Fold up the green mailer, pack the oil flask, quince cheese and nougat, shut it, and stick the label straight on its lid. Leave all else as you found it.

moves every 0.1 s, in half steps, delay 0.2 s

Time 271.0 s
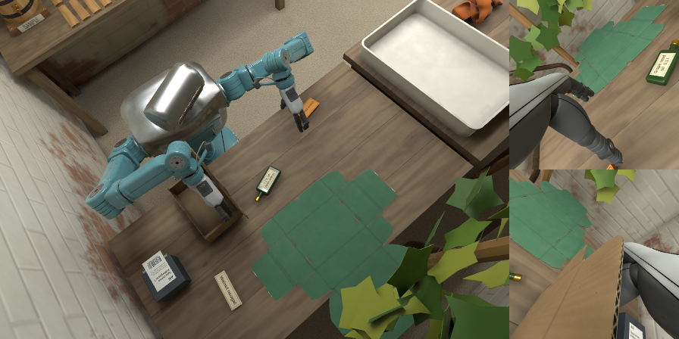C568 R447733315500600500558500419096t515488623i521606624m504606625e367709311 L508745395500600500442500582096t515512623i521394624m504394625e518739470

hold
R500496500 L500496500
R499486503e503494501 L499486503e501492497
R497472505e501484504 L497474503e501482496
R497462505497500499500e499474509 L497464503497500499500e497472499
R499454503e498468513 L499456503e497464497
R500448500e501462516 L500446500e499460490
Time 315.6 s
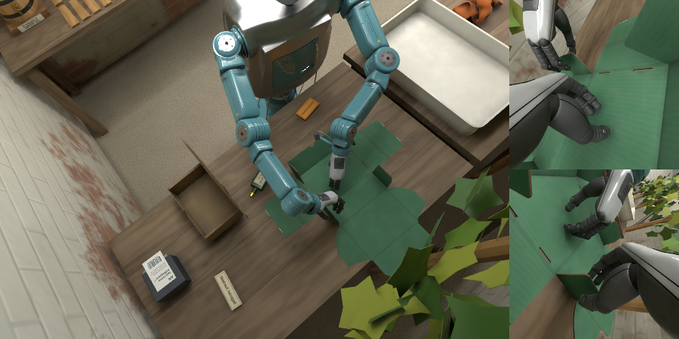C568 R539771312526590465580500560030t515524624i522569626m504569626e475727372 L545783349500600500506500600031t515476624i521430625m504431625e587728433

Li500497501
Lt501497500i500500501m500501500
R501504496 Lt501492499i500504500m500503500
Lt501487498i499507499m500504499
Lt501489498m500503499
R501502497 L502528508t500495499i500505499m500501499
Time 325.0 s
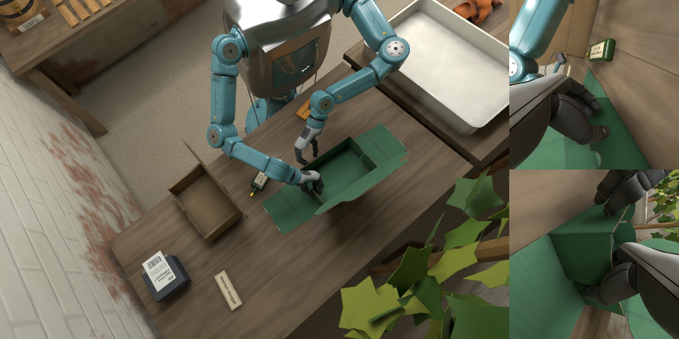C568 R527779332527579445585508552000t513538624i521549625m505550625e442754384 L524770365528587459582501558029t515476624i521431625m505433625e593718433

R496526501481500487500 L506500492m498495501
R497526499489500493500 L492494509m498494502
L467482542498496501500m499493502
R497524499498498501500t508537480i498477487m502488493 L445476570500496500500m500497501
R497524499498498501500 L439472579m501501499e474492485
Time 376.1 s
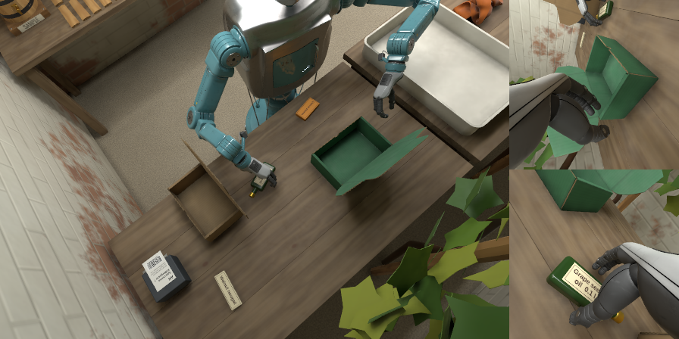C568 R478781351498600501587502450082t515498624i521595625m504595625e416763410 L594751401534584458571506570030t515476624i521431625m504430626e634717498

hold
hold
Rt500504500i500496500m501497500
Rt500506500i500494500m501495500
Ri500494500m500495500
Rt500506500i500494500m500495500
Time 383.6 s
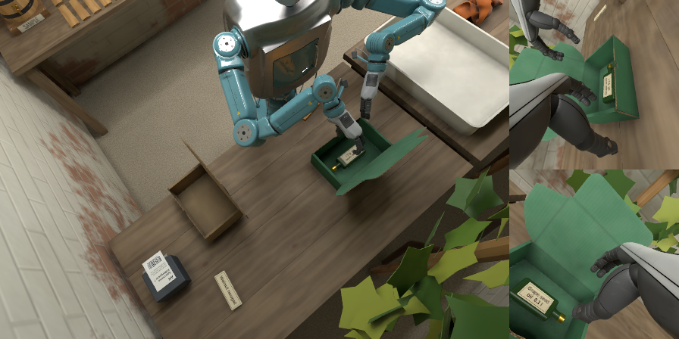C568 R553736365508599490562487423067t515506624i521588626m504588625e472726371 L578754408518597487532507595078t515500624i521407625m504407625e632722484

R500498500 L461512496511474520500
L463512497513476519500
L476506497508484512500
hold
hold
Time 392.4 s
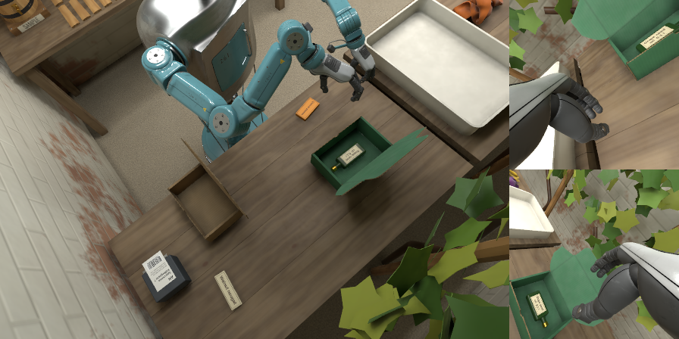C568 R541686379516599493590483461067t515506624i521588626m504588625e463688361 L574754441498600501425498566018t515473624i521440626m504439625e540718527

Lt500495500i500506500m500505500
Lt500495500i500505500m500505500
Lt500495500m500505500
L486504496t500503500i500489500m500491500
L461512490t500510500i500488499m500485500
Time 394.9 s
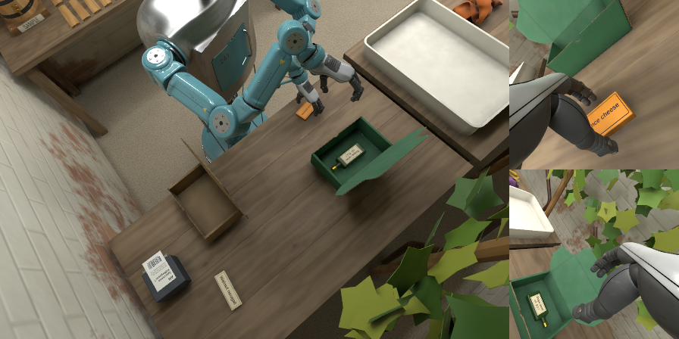C568 R541686379516599493590483461067t515506624i521588626m504588625e463688361 L526781427499600501424498565078t515500625i521407626m504407625e527739514

hold
hold
hold
Lt500496500i500504500m500505500
hold
Lt500496500
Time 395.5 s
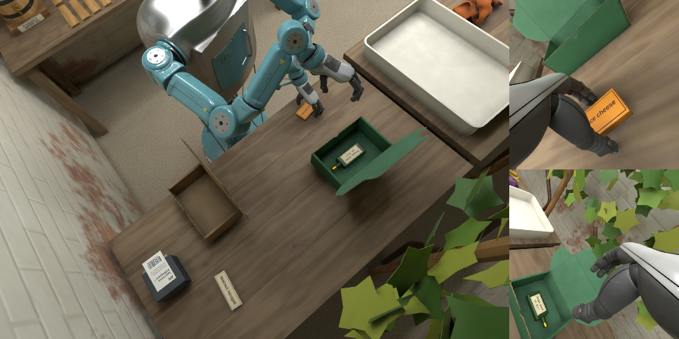C568 R541686379516599493590483461067t515506624i521588626m504588625e463688361 L526783427499600501424498565078t515500625i521407626m504407625e526740514

Lt500496500i500504500m500505500
Lt500496500m500505500
Lt500496500i500504500m500505500
Lt500496500i500504500m500505500
Lt500496500i500504500m500505500
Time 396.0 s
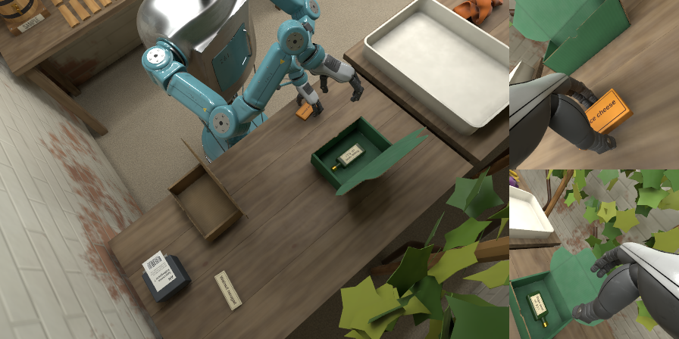C568 R541686379516599493590483461067t515506624i521588626m504588625e463688361 L526783427499600501424498565065t515494625i521413626m504415626e526740514

Lt500496500i500504500m500505500
Lt500496500i500504500m500505500
Lt500496500i500505500m500505500
Lt500496500i500505500m500501500
Lt500501500i500505500
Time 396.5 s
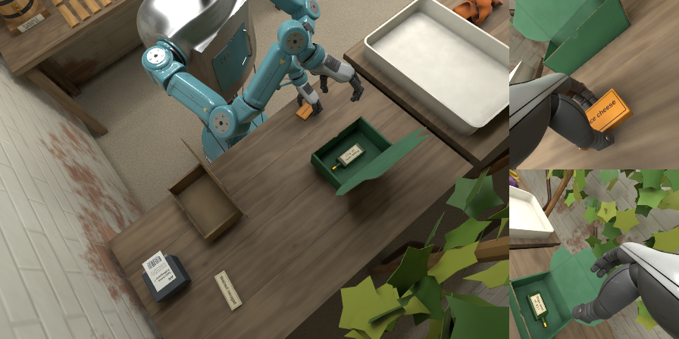C568 R541686379516599493590483461067t515506624i521588626m504588625e463688361 L526783427499600501424499565053t515488625i521419626m504421626e526740514

Li500505500
Lt500499500i500501500m500502500
Lt500493499i500503499m500503499
Lt500488499i500504499m500504499
Lt501488499i500506499
L500494500t501488499i500507499m500505499
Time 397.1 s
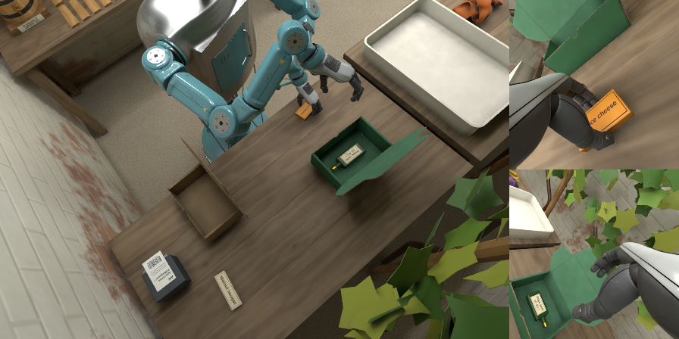C568 R541686379516599493590483461067t515506624i521588626m504588625e463688361 L526783427499600501424498565049t515487624i521423625m504423625e526740514

L500488500
L504466501
L511436503
L532422507
L556436516
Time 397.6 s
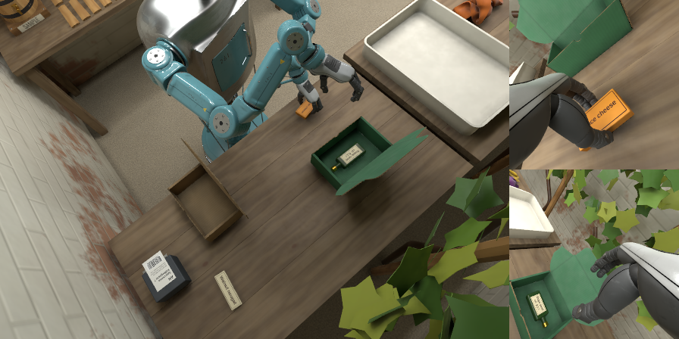C568 R541686379516599493590483461067t515506624i521588626m504588625e463688361 L526778428499600501424498565047t516486624i521424625m504423625e527739514

L576452521e535456529
L586464525500502500500
L588468526
L588470526
L588470524
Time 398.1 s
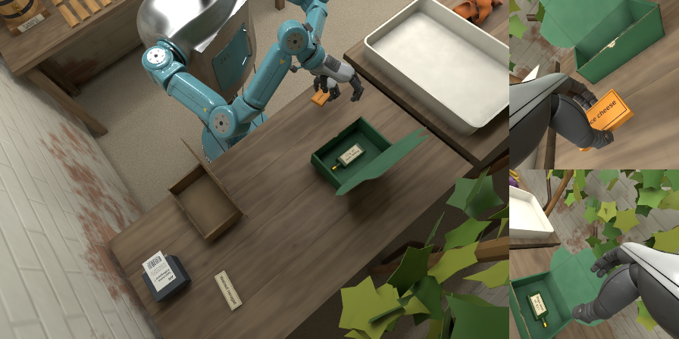C568 R541686379516599493590483461067t515506624i521588626m504588625e463688361 L544764432499600501424498565047t516486624i521424625m504423625e535729519

L588470524500502500500
L588470526
L588470526
L568476520
L533488510
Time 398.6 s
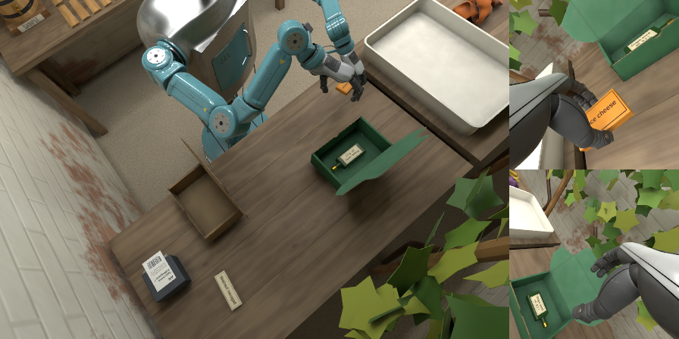C568 R541686379516599493590483461067t515506624i521588626m504588625e463688361 L568756439498600501425498566047t516486624i521424625m504423625e539720526

hold
hold
B501500499
B505494495
B512483487
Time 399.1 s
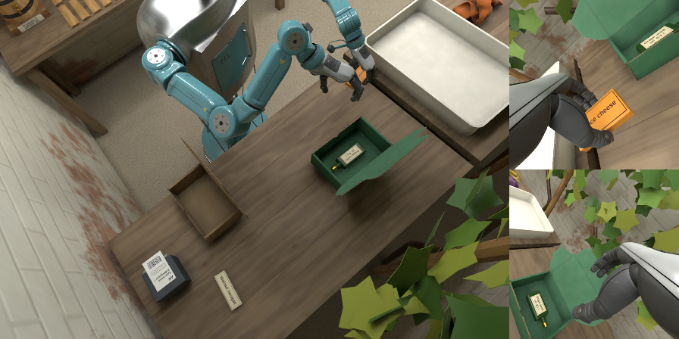C568 R541686379516599493590483461067t515506624i521588626m504588625e463688361 L574754441499600501425498566047t516486624i521424625m504423625e540718527

B521470478
L499498492 B528461471
B531455467
B532453465
L498498501 B531455466
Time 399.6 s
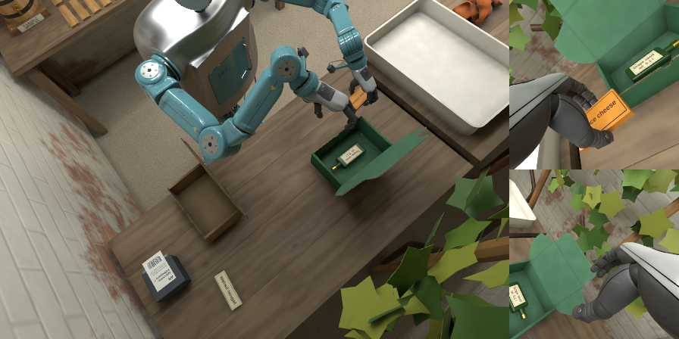C568 R534686353515599492587483454067t515506624i521588626m504588625e457688345 L572754413499600501430498572047t516486624i521424625m504423625e544718506

B527461471
B521470478
B513482486
hold
hold
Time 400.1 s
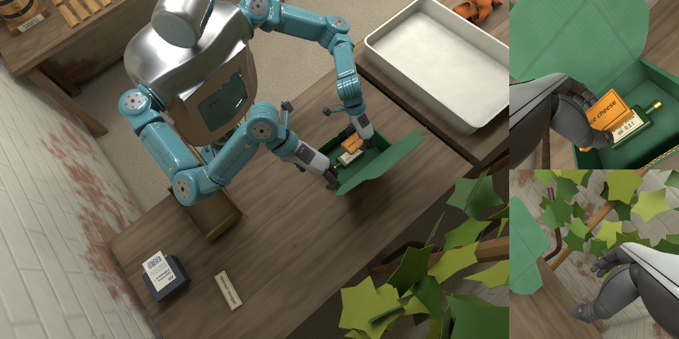C568 R520686316514599491582483445067t515506624i521588626m504588625e441688315 L564754371499600502438498579047t516486624i521424625m504423625e547718464

hold
hold
hold
hold
hold
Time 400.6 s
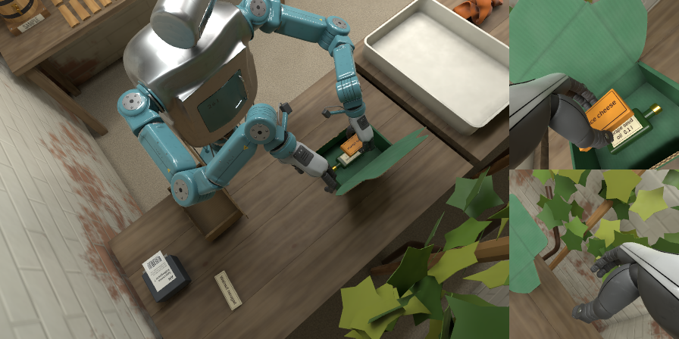C568 R520686316514599491582483445067t515506624i521588626m504588625e440688313 L564754371499600501439498579047t516486624i521424625m504423625e547718462

L497540497
L492578494
L493592498500502500500
L498580501
L500560500
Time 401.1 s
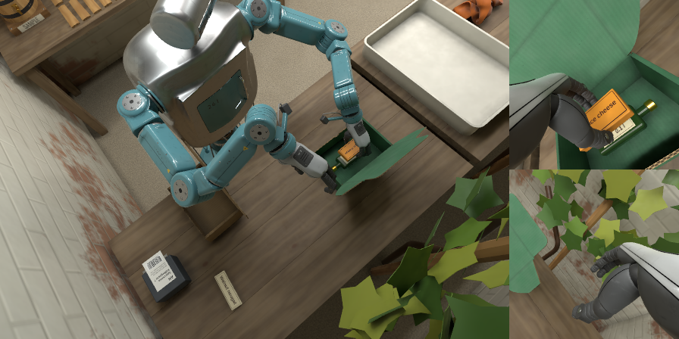C568 R520686316514599490582483445067t515506624i521588626m504588625e440688313 L563764370499600501439498579047t516486624i521424625m504423625e545721461

L500538500
L500518500
hold
hold
hold
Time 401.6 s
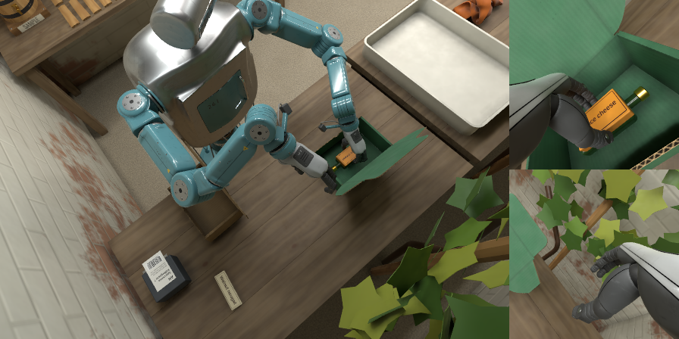C568 R520686316514599490582483445067t515506624i521588626m504588625e440688313 L563776370499600501439498579047t516486624i521424625m504424625e542726462

hold
R481520481502516499500m500501500 Lt500491499i499505499m500503499
R460540462504532501500 L500498500t500497500i500502500m500501500
R451548453504538501500 Lt500501500i500499500m500499500
R452548455504538501500 L500494500t500501500i500499500m500499500
R454548456504538501500e459516478 L500492500t500502500i500498500m500498500
R454546456503538501500e453498473 L502490499t500502500i500497500m500497500
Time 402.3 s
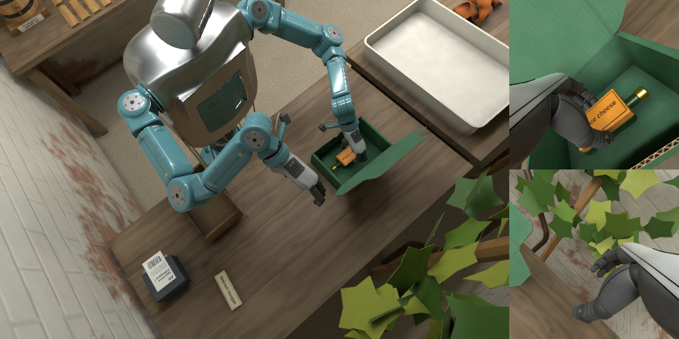C568 R513692309513599490570484430067t515506624i521588626m504588625e436693310 L563776370499600501439498579049t515487625i521423625m504423625e542726462

R451546453503538501500e451492474 L500484500t500506500i500493500m500493500
R452548455504538501500e452492476 L500478500i500493500m500493500
R452546457504538501500e453488479 L500476500t500503500
R454546454504538501500e456486483 L500476500
R454546454504538501500e459486484 L500476500t500499500
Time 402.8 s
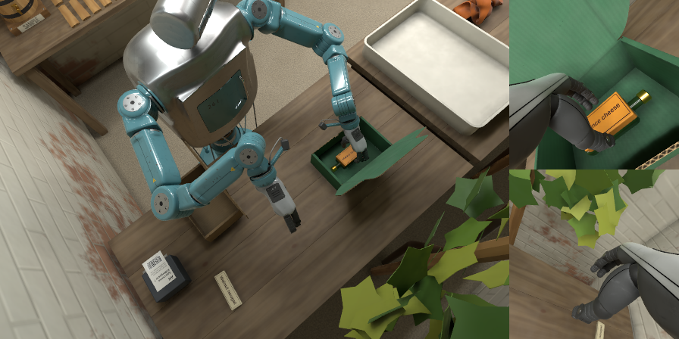C568 R500705297509599490541487410067t515506624i521588626m504588625e424695304 L563772370499600501439499579061t515492625i521416625m504416625e543725462

R454548454504538501500e464488486 L500478500
R454546454504538501500e465486488 L500478500
R452546455504538501500e465486490 L500474500
R452546455504538499500e470494493 L500474500
R454546454504538499500e475506495 L500476500
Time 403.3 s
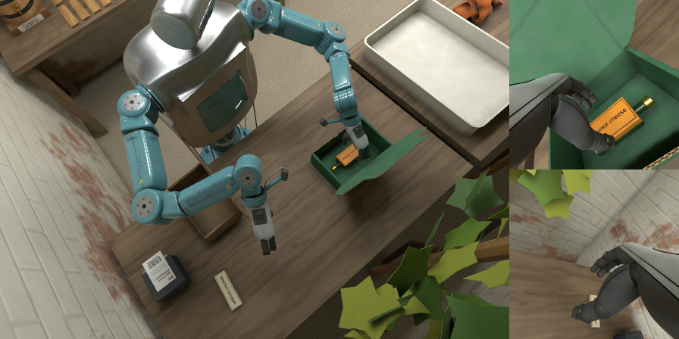C568 R487718285506599492507491401068t515506624i521588626m504588625e413691300 L563766370499600501439498579063t515492625i521414625m504414625e544723462

R454548456504538501500e482516497 L500478500
R452548457504538501500e485520499 L499476503
R452546455504538501500 L499476504
R452546455504536501500 L499478504
R454548454504536501500 L497480505
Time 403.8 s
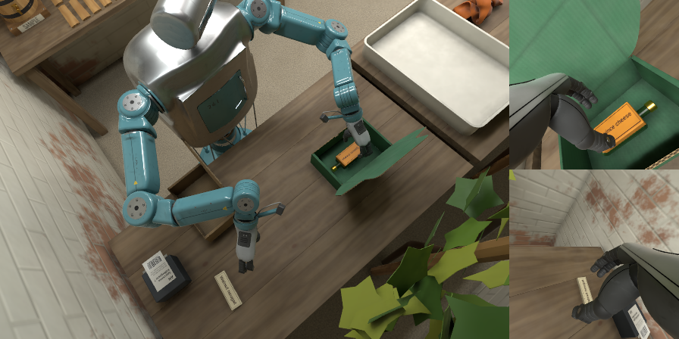C568 R474731273504600494472495404068t515506624i521588626m504588625e407693299 L563759370499600501439498579063t515492625i521414625m504414625e545721462

R454548454503538501500 L496482506
R452548455503538501500 L496486508
R452546455504538501500 L499490509
R454546454504538499500 L499494509
R454548456502538499500e505510503 L496496508
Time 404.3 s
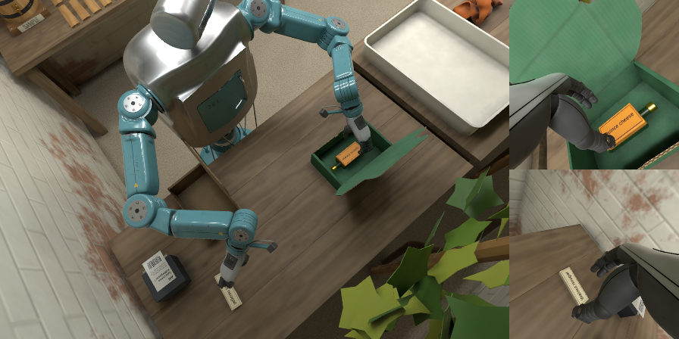C568 R461744261501600497441499419068t515506624i521588626m504588625e404699299 L562754372499600501439498579063t515492625i521414625m504414625e546719463

R454556456503536501500 L496498506
R458564461504532501500 L497498505
R473560475502520499500 L497498505
R491546490 L499496504
R500524500498502501500 L499498504
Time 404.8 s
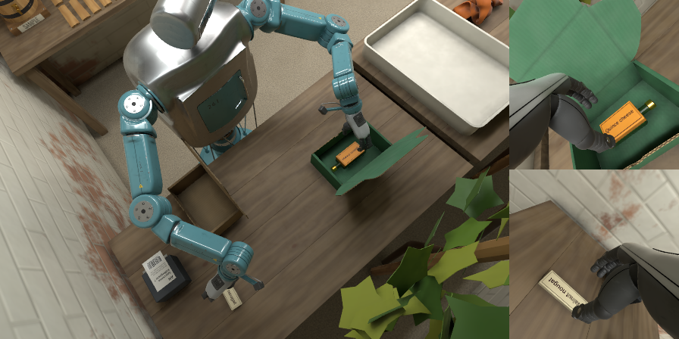C568 R449758250501600501417502444068t515506624i521588626m504588625e407703300 L561753374499600501439499579063t515492625i521414625m504414625e547718465

R500508500
hold
hold
R499534498500498500500
R497568497
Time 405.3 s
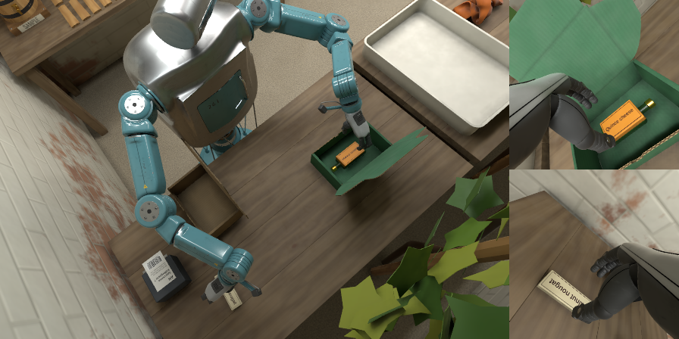C568 R447764248501600501415502447068t515506624i521588626m504588625e408706301 L561753374499600501439498579063t515492625i521414625m504414625e547718465

R497578499500498500500
R498566501
R500548500
R500530500
R500516500
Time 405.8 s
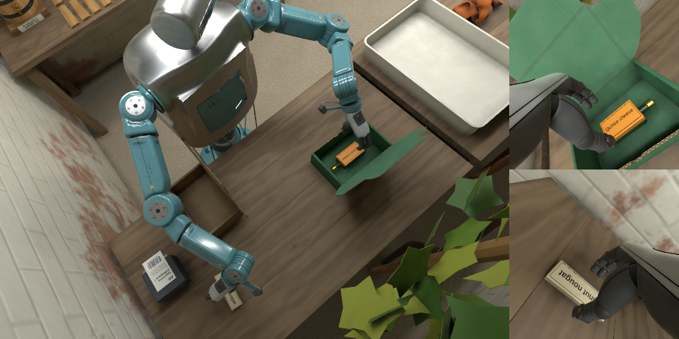C568 R447779248501600501416502446068t515506624i521588626m504588625e411712304 L561753374499600501439498579063t515492625i521414625m504414625e547718465

hold
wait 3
Rt500503500i500499500m500497500
Rt500505500i500497500m500495500
Rm500495500
Rt500505500i500497500m500495500
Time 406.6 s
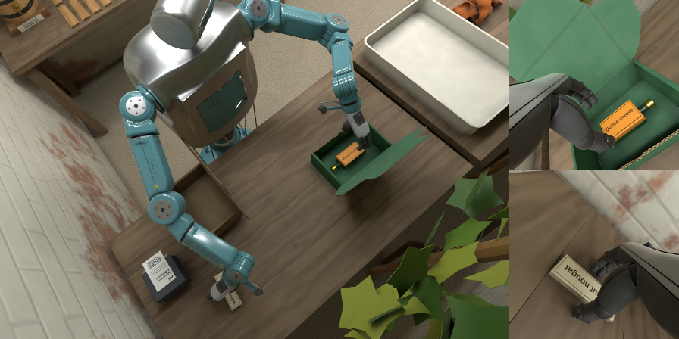C568 R447783248501600501416502446067t515506624i521588626m504588625e413714305 L561753374499600501439498579063t515492625i521414625m504414625e547718465

Rt500504500i500496500m500495500
Rt500504500i500496500m500495500
Rt499504500i500496500m500495500
Rt499504500i500496500m500495500
Rt500504500i500495500m500495500
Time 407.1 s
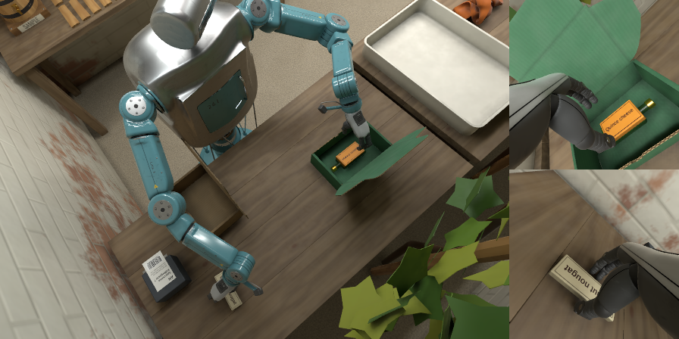C568 R447783248501600501416502446054t516513624i521582626m504580625e413714305 L561753374499600501439498579063t515492625i521414625m504414625e547718465

Rt500504500i500495500m500495500
Rt500504500i500494500m500495500
Rt500504500i500494500m500495500
Rt500499500i500494500m500499500
Ri500493500
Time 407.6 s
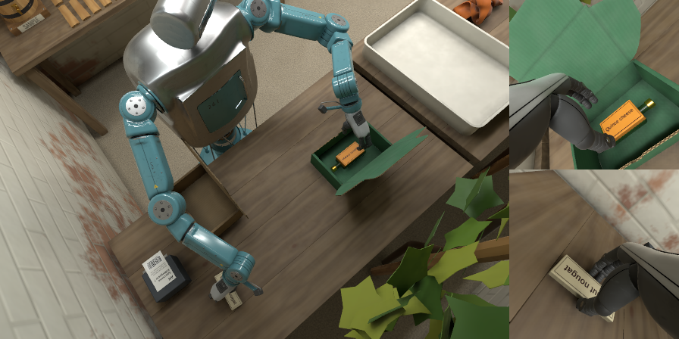C568 R447783248501600501416502446042t515518624i521576626m504573626e413714305 L561753374499600501439498579063t515492625i521414625m504414625e547718465

Rt500503499i500498499m500498499
Rt501510499i500497499m500497499
Rt501514498i500496498m500496499
Ri500494499
Ri500493499m500495499
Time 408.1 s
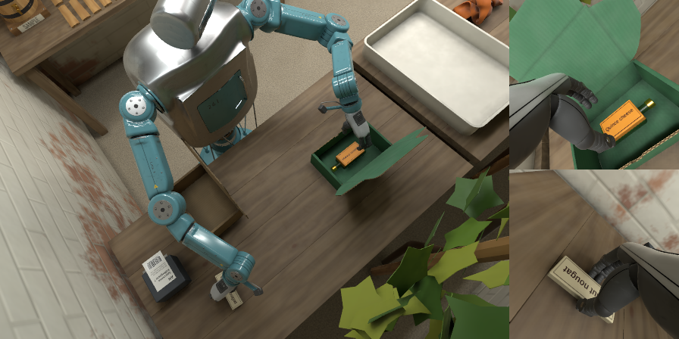C568 R447783248501600501416502446039t515517624i521571626m504571625e413714305 L561753374499600501439498579063t515492625i521414625m504414625e547718465

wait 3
R500492500 L499498503
R503478501 L497494505
R506446506500496500500e478472484 L496494508
R516418516500490500500 L496494508
R533418536500480500500 L496494508
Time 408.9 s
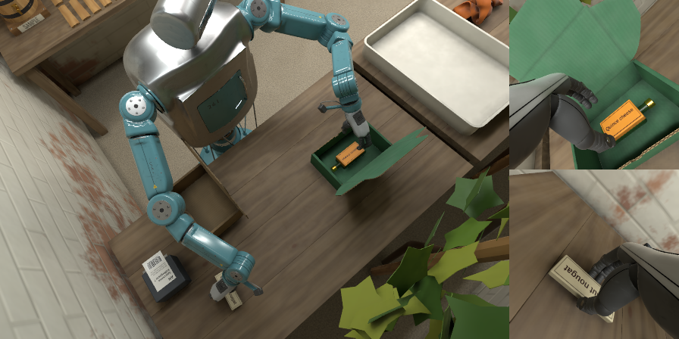C568 R447781248501600501416502446037t515519624i522571626m504571625e412713305 L561752375499600501439498579063t515492625i521414625m504414625e547718466

R551434553502470499500 L496494508
R560448562503464501500 L498494507
R563454566501462502500 L498494507
R563456566500462500500e512484498 L496494508
R563458564502464499500e516480499 L496494508
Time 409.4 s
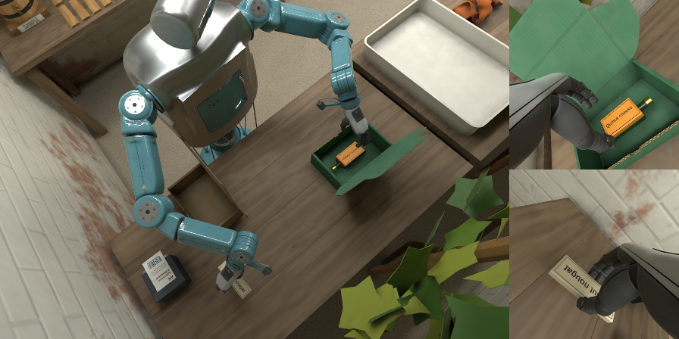C568 R457763258501600501429502429037t515519624i522571626m504571625e407706301 L560751377499600501439498579063t515492625i521414625m504414625e547717468

R563458564502464499500 L496494508
R563458566500462500500 L496494508
R563456566500462500500 L496494508
R561456564502464499500 L496494508
R563456564502464499500e535468503 L496496508
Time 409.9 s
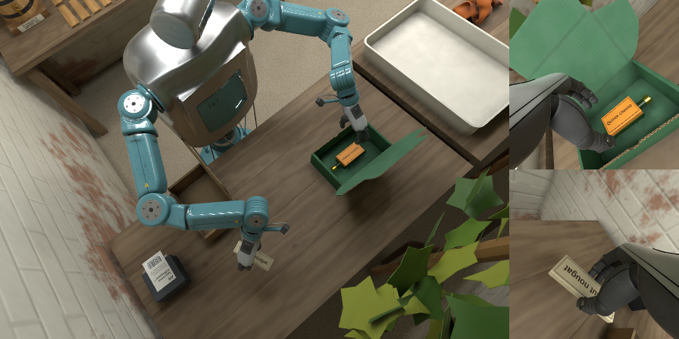C568 R474751276501600501458501409037t515519624i522571626m504571625e411702301 L559749379499600501439499580063t515492625i521414625m504414625e547716470

R563456564500462500500e539456504 L496496508
R561456564500462500500e540462508 L496494508
R562456566502462499500e542474514 L498492507
R563456566502462499500e545474517 L498494507
R563456564500464500500 L496494508
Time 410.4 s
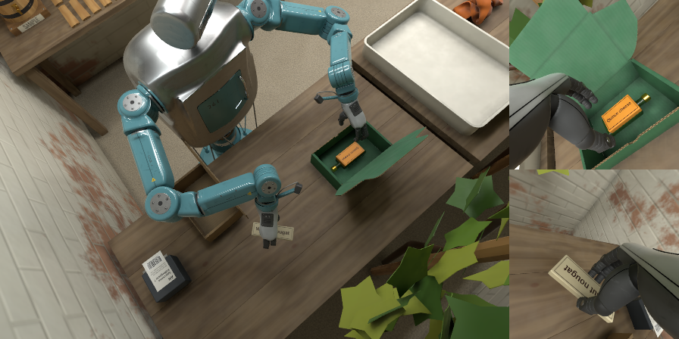C568 R491739293500600501491501400037t515519624i522571626m504571625e421695303 L558747381499600501439498579063t515492625i521414625m504414625e547715471

R563456564500464500500 L496494508
R563456564502462499500 L496494508
R561456564502462499500 L496494508
R557458559500466500500 L496494506
R536474539500478500500
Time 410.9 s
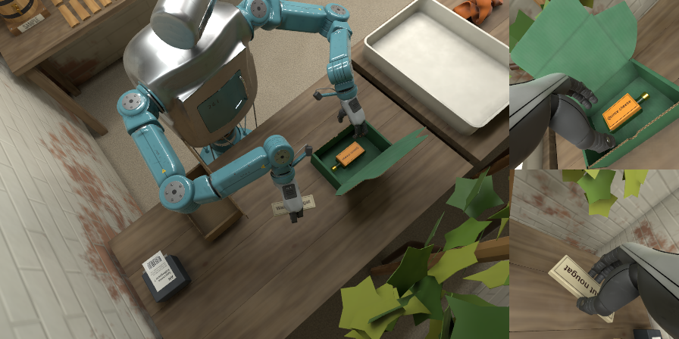C568 R508728311499600502526502403037t515519624i522571626m504571625e433688308 L557746383499600501439499579063t515492625i521414625m504414625e547714473

R513492515 L501500502
hold
R499500498
hold
hold
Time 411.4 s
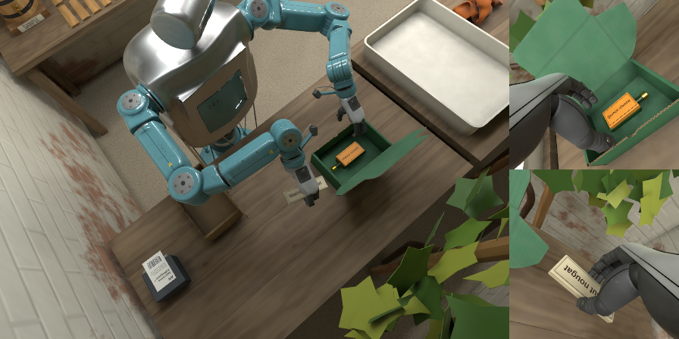C568 R516722319499600502542502409037t515519624i522571626m504571625e439685312 L557745384499600501439498579063t515492625i521414625m504414625e547714474

hold
L501500502
Le501494504
hold
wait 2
B500503499
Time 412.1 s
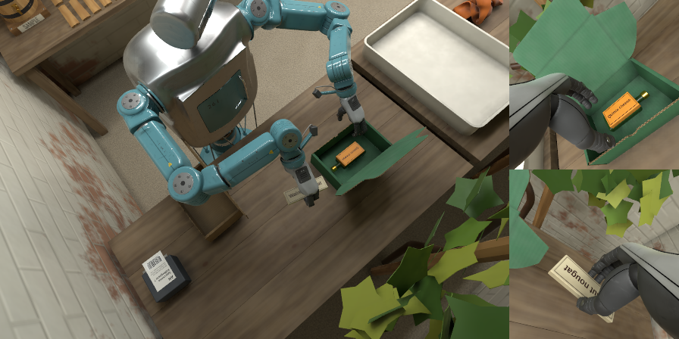C568 R516722319499600502542502409037t515519624i522571626m504571625e439685312 L557745384499600501439498579063t515492625i521414625m504414625e547713474

B499510495
B499521489
B499532484
B500542479
B500550475
B499556471
